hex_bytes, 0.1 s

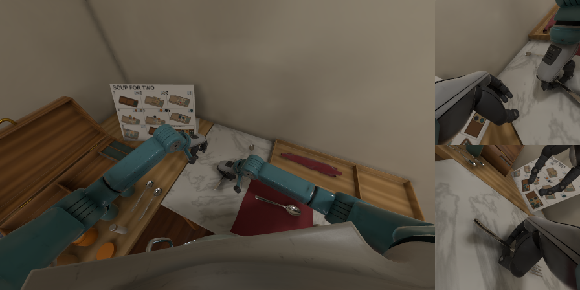R 37 651 310, 0 100 0, -75 0 67, 0, tips 17 36 106, 19 55 108, 6 45 64. L -79 531 362, 0 100 0, -54 0 -84, 28, tips 15 -25 124, 21 -68 125, 4 -68 125. Base. Camera 1493, 0 79 61, 100 0 0

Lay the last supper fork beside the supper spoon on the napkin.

8227F480080180489FFFF800800800800800800800800800800800800800800800B65800800800800800800800800800800800800
